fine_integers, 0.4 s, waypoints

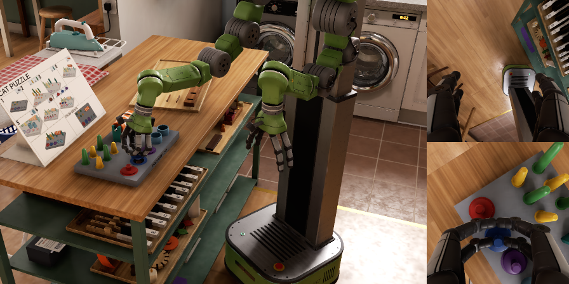R 683 -83 63, 34 2 -94, 5 -100 0, 0, tips 18 -9 130, 18 4 130, -18 16 130, -18 -16 130. L 424 310 175, 0 0 -100, 0 -100 0, 126, tips 18 74 147, 18 -74 147, -18 -74 147, -18 74 147. Base. Camera 1307 1260 1016, -49 -69 -53, -82 58 1
68334,-8347,6311,-30822,-754,-5467,0,1839,-877,12983,1842,426,12981,-1842,1601,13039,-1842,-1595,13043,42356,31015,17532,-31410,8,19,12610,1842,7400,14657,1842,-7408,14653,-1842,-7408,14653,-1842,7407,14654,0,0,0

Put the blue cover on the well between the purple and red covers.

68275,-8322,5834,-30826,-751,-5460,0,1838,-720,12933,1842,204,12839,-1842,1317,12939,-1842,-1308,12941,42354,31031,17527,-31401,8,8,12610,1842,7400,14657,1842,-7408,14653,-1842,-7408,14653,-1842,7407,14654,10,13,1
